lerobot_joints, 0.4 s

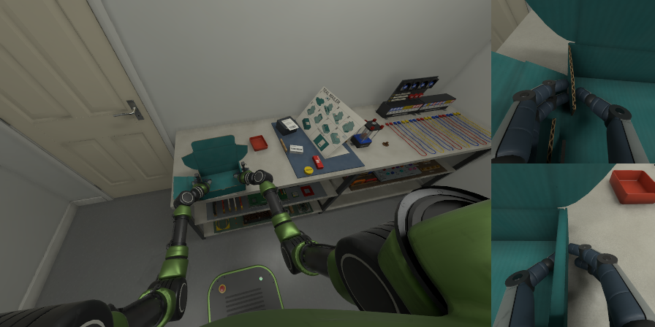R joints -5 7 82 48 -54 51, 672 -115 28, 77 1 -63, 10 -99 10, 10, tips 0 -23 145, 12 0 146, -12 9 144. L joints -5 2 85 52 -45 53, 655 125 28, 80 4 -60, 5 -100 0, 8, tips 0 11 144, 12 -15 146, -12 -13 146. Torso joints 644. Base. Head -12 52. Camera 104 -17 843, 60 -13 -79, -21 -98 0
{"right_j1.pos": -4.5, "right_j2.pos": 7.4, "right_j3.pos": 82.0, "right_j4.pos": 47.7, "right_j5.pos": -54.2, "right_j6.pos": 50.5, "right_grip.pos": 8, "right_thumb_x.pos": 0.0, "right_thumb_y.pos": -23.4, "right_thumb_z.pos": 144.6, "right_index_x.pos": 11.5, "right_index_y.pos": -0.4, "right_index_z.pos": 145.9, "right_middle_x.pos": -11.5, "right_middle_y.pos": 8.8, "right_middle_z.pos": 143.7, "left_j1.pos": -4.9, "left_j2.pos": 2.5, "left_j3.pos": 85.3, "left_j4.pos": 52.0, "left_j5.pos": -44.7, "left_j6.pos": 53.0, "left_grip.pos": 6, "left_thumb_x.pos": 0.0, "left_thumb_y.pos": 11.4, "left_thumb_z.pos": 143.9, "left_index_x.pos": 11.5, "left_index_y.pos": -14.7, "left_index_z.pos": 145.6, "left_middle_x.pos": -11.5, "left_middle_y.pos": -12.7, "left_middle_z.pos": 145.7, "t1.pos": 643.8, "forward.pos": 0.0, "left.pos": 0.0, "turn_left.pos": 0.0, "pan.pos": -11.9, "tilt.pos": 51.9}

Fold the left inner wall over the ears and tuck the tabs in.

{"right_j1.pos": -5.7, "right_j2.pos": 6.9, "right_j3.pos": 80.4, "right_j4.pos": 47.0, "right_j5.pos": -49.9, "right_j6.pos": 49.5, "right_grip.pos": 0, "right_thumb_x.pos": 0.0, "right_thumb_y.pos": -14.9, "right_thumb_z.pos": 142.3, "right_index_x.pos": 11.5, "right_index_y.pos": -8.1, "right_index_z.pos": 142.5, "right_middle_x.pos": -11.5, "right_middle_y.pos": 8.9, "right_middle_z.pos": 143.6, "left_j1.pos": -3.8, "left_j2.pos": -5.7, "left_j3.pos": 103.4, "left_j4.pos": 46.9, "left_j5.pos": -51.9, "left_j6.pos": 61.2, "left_grip.pos": 38, "left_thumb_x.pos": 0.0, "left_thumb_y.pos": 32.4, "left_thumb_z.pos": 145.9, "left_index_x.pos": 11.5, "left_index_y.pos": -31.7, "left_index_z.pos": 146.7, "left_middle_x.pos": -11.5, "left_middle_y.pos": -32.7, "left_middle_z.pos": 146.7, "t1.pos": 643.5, "forward.pos": 0.1, "left.pos": -0.1, "turn_left.pos": 0.0, "pan.pos": -11.8, "tilt.pos": 52.0}
